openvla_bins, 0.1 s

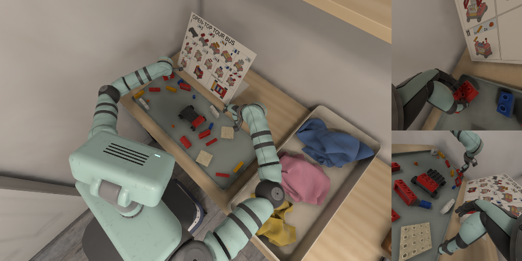R 168 -64 887, 4 39 92, -52 -77 36, 74, tips 12 -4 104, 20 82 105, 6 82 105. L -162 -324 1074, 4 39 92, 34 86 -38, 26, tips 13 -20 104, 19 -58 105, 5 -58 105. Base. Camera 897, -4 -39 -92

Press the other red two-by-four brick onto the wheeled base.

128 128 128 128 128 128 233 128 128 128 128 128 128 128 128 128 129 129 123 128 133 140 35 128 128 128 128 128 128 128 128 128 128 128 128
